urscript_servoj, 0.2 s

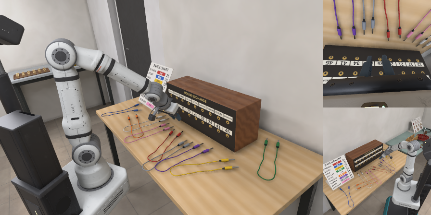R joints 44 -3 134 44 25 -66, 418 -252 166, 56 -13 -82, 24 97 1, 24. Torso joints 388. Base. Camera -424 -698 682, 77 48 -43, 48 -87 -11
servoj([0.7599, -0.0556, 2.3303, 0.7603, 0.4306, -1.1445])
rq_move(200)
set_torso([0.388])
set_base([0.000, 0.000, 0.0000])

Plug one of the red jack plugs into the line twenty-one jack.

servoj([0.7597, -0.0630, 2.3232, 0.7392, 0.4411, -1.1212])
set_torso([0.362])
